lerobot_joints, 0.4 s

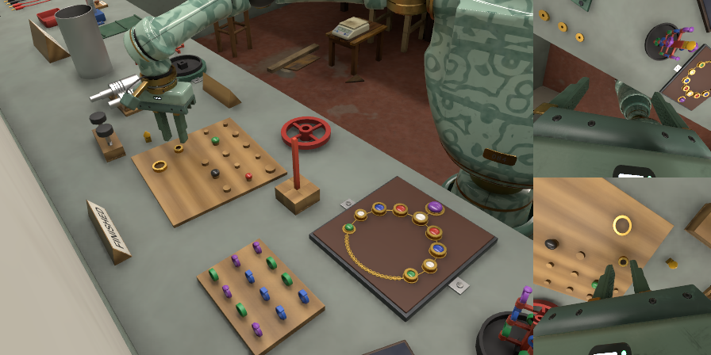R joints 88 79 -82 76 121 -104 12, 456 -587 911, 0 0 -100, 29 -96 0, 28. L joints 120 51 -89 108 152 -127 104, 457 242 1087, 0 0 -100, 0 -100 0, 110. Torso joints 276. Base. Camera 944 49 1450, -58 -47 -66, -57 82 -8
{"right_j1.pos": 88.1, "right_j2.pos": 79.1, "right_j3.pos": -81.6, "right_j4.pos": 76.0, "right_j5.pos": 121.4, "right_j6.pos": -103.8, "right_j7.pos": 12.2, "right_grip.pos": 26, "left_j1.pos": 120.3, "left_j2.pos": 51.3, "left_j3.pos": -89.5, "left_j4.pos": 108.1, "left_j5.pos": 152.4, "left_j6.pos": -126.8, "left_j7.pos": 103.6, "left_grip.pos": 100, "t1.pos": 275.5, "forward.pos": 0.0, "left.pos": 0.0, "turn_left.pos": 0.0}

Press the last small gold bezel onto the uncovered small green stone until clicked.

{"right_j1.pos": 86.6, "right_j2.pos": 79.0, "right_j3.pos": -81.9, "right_j4.pos": 75.4, "right_j5.pos": 120.3, "right_j6.pos": -101.5, "right_j7.pos": 10.7, "right_grip.pos": 26, "left_j1.pos": 120.3, "left_j2.pos": 51.3, "left_j3.pos": -89.5, "left_j4.pos": 108.1, "left_j5.pos": 152.4, "left_j6.pos": -126.8, "left_j7.pos": 103.6, "left_grip.pos": 100, "t1.pos": 275.5, "forward.pos": 0.0, "left.pos": 0.0, "turn_left.pos": 0.0}
